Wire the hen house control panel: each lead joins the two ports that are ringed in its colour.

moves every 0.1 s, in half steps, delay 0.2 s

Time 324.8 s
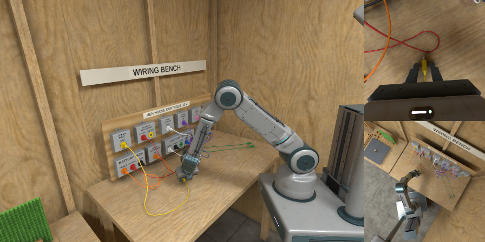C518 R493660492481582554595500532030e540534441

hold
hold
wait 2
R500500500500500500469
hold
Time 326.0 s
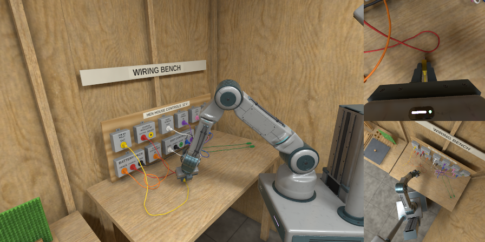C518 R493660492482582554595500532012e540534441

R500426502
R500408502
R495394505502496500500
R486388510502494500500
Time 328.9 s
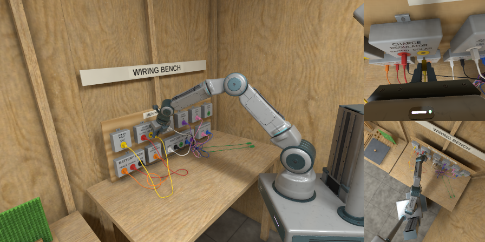C518 R453608525459582541570499572012e555531473

R492500510
R492500508
R492500508
R490500511
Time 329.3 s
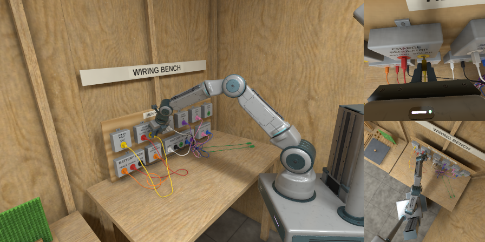C518 R451608526459582540570499572012e554532474

R490500511
R489500513
R485500514500500502500
R484500517
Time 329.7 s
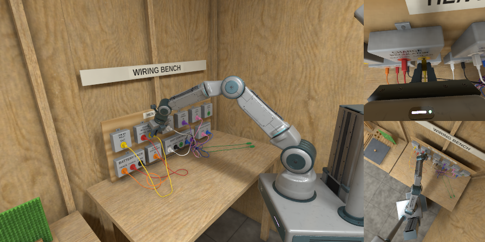C518 R450608527460582540570499572011e553534475

R484500517
R482500519
R497504503500500500500
R497502503500500502500
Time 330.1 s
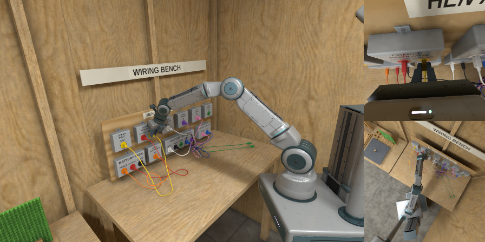C518 R450608528461583539570499572011e552536476

hold
hold
hold
hold
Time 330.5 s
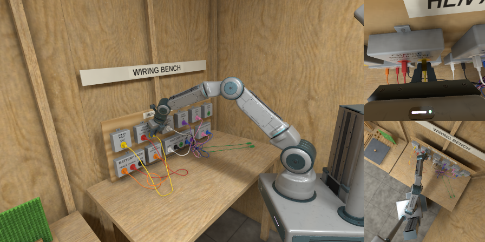C518 R450608528460583539570500571011e552535476

R497502505502500501500
R499500502503500503500
R500500500
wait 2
R500500500500500500519
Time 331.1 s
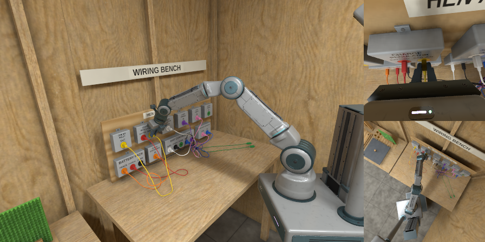C518 R450608528459582540570500571011e553534475

hold
hold
hold
R502498500
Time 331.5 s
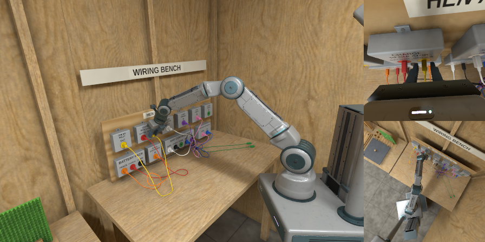C518 R449608528459582540570500571030e553534475

R507482494
R513464486
R530444474
R549440467500504500500
R577458485500516500500
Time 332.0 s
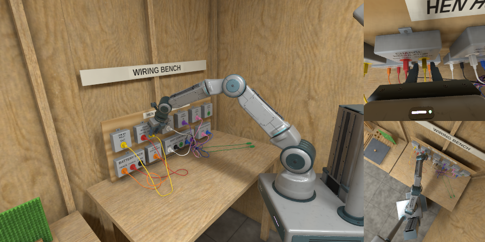C518 R451603526459582540570500571030e555532474

R596486511500530500500
R606510537500540498500
R607520547498544499500
R608526553500544500500
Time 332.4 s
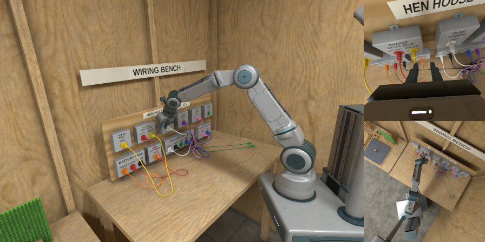C518 R470597526467582547581500558030e566520465

R609528555500544500500e521486495
R608526553500544500500e518490498
R608526551500546498500e513494501
R606526552500546498500
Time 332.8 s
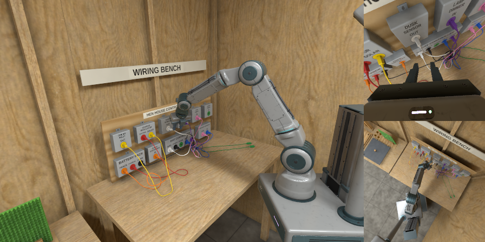C518 R491602537482582555595500531030e570517464

R606526552500544500500
R606526554500544500500
R608526551500544500500
R606526552500544500500
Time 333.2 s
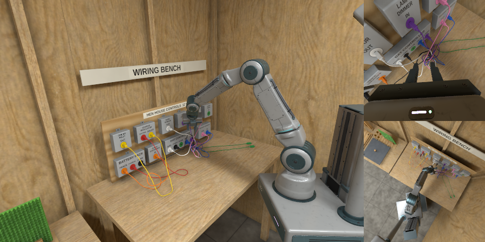C518 R510607546498582557600500504030e572516464

R606526552500544500500
R606526552500544498500
R606526552500544498500
R606526552500544500500e502516539
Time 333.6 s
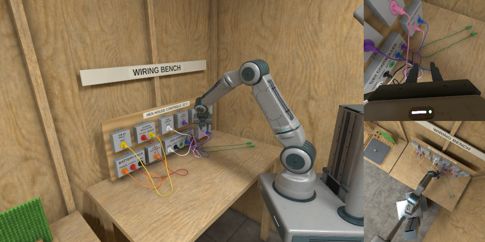C518 R534613558517582555595500470030e572518468

R606526552500544500500e504518542
R603526550500542500500e503522545
R602526551500542500500e501526545
R603524550500542500500e502528549
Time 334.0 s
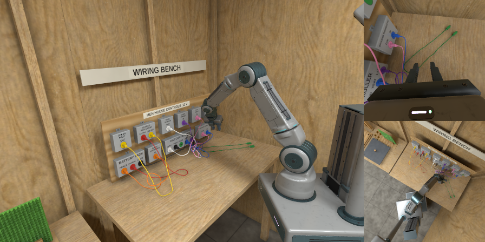C518 R555618568533582547582500443030e572522477

R603524550500542500500e505532554
R603524550502542500500e508536558
R603526548502542500500
R601524549500542500500
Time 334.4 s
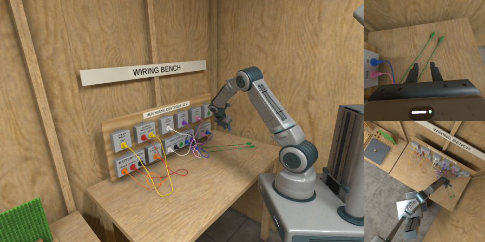C518 R576623579545582535562500421030e573528487

R601524549500542500500
R602524551500542500500
R601528549500540500500
R594540546500538500500
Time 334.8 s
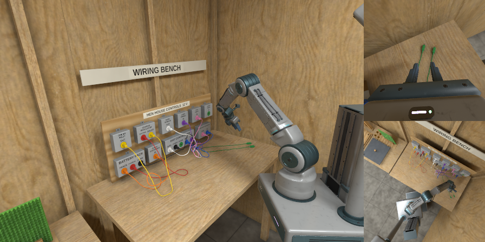C518 R594628587553582522539500408030e575535497

R585556541500534500500
R561572530502526500500e527572557
R540576519502516500500
R519566510
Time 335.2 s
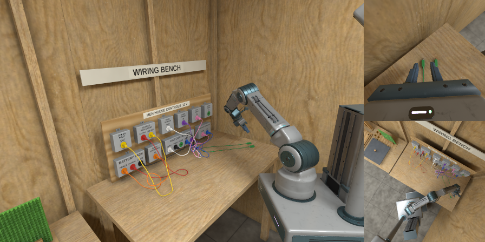C518 R613639597557582507512500401030e583552513

R507548504500502500500
R498524500
R498508500
R500500500
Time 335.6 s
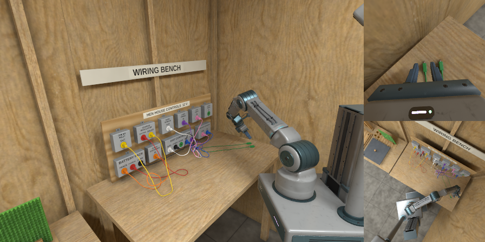C518 R616649598557582505509500400030e583559517

R502500500
hold
R500502500
R500506500
R500510500500498500500
R500510498
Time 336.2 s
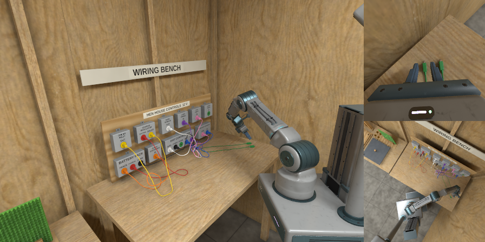C518 R616650598557582505509500400030e583560518

R498510499500498500500
R498512500500498500500
R498512500500496500500
R500510500
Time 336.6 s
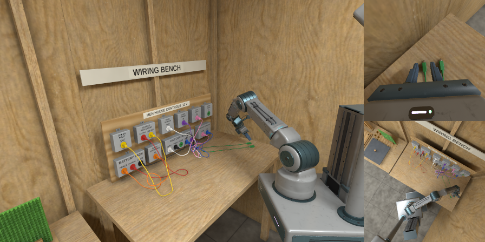C518 R615652598557582506510500401030e583561518

R500510500
R498512500500498500500
R498512500
R498510500500496500500
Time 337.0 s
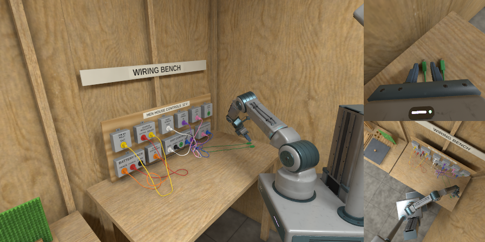C518 R615654598557582507512500401030e583561518

R500510500
R500512498
R500512498
R500512500
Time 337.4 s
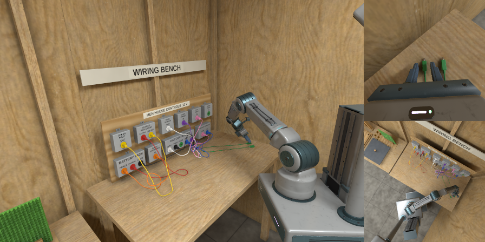C518 R615656598557582508514500401030e582562518

R500510500
R500510500
R500510500
R502508500
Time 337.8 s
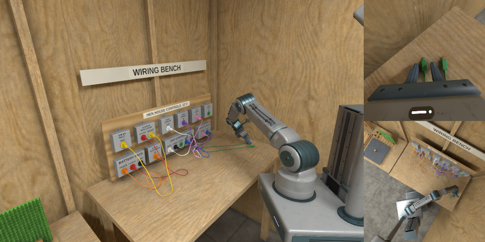C518 R615659598557582508514500401030e582564519

R502506500
R502506500
R500506500
R500506500
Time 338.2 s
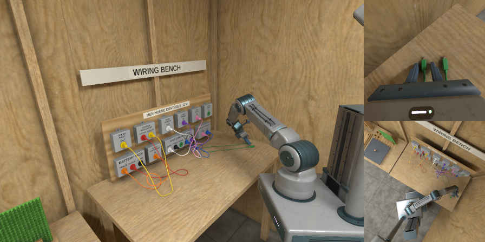C518 R615660598557582508514500401030e582565519

R500500500
hold
hold
hold
hold
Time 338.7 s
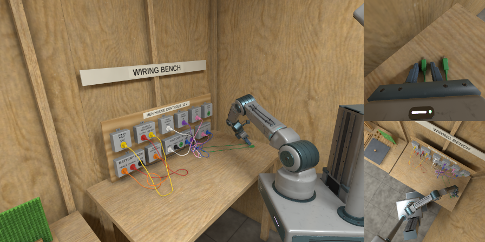C518 R615661598557582508514500401030e582565519

hold
R498500500500500500469
hold
hold
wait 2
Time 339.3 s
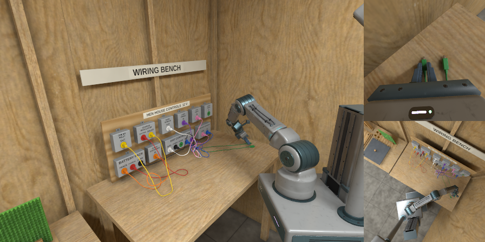C518 R615661598557582508514500401011e582565519

hold
R500480500
R500456500
R498426500502498500500
R494408500502494500500
R486392501500486500500
R478386503500480500500
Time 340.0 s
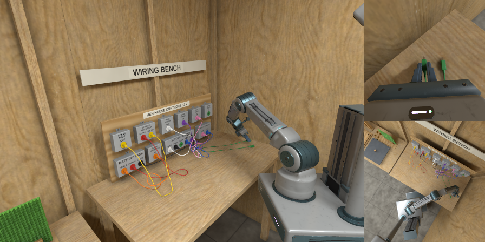C518 R615651599557582509515500401011e582557516

R471384507500472500500
R463390509500464500500e513430453
R457404511500454500500
R454426514500446500500
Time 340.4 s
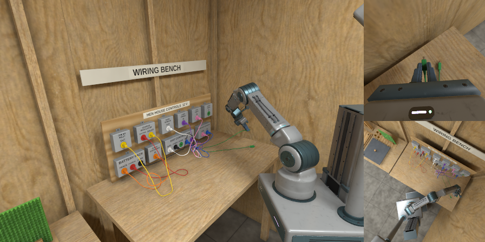C518 R610628600555582518531500405011e583543507

R450452515500440498500
R450472515500440498500
R452484514500440500500
R452486514500442500500
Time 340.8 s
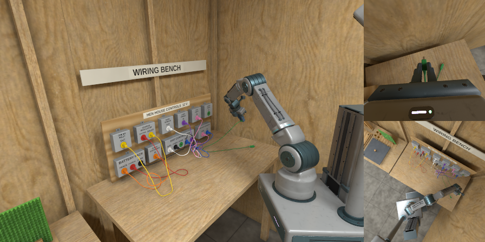C518 R600615602545582537564500423011e586532499

R452486514502440500500
R452488512500440500500
R452488512500440502500
R452488514500442500500
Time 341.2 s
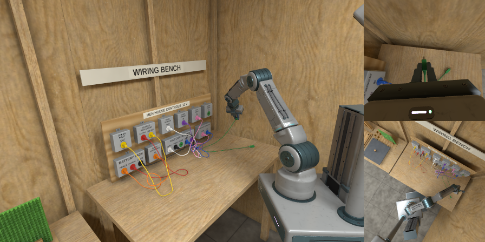C518 R591612605526581552590500456011e591527495

R452488514500440500500
R452486514500440500500
R454486514500440500500e575508520
R452488514500440500500
